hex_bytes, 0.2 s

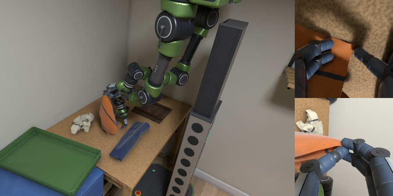R -164 611 992, -85 50 15, -49 -86 9, 0, tips 0 0 144, 12 4 146, -12 1 146. L -83 919 1080, -11 99 1, 84 10 -53, 33, tips 0 25 145, 12 -25 146, -12 -24 146. Base. Camera 939, 7 52 85, 99 -13 0

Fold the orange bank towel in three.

800800800800800800FF18008008008008008008008008007F57F07F6800800800CE18007F380080081A80080080D800800800800
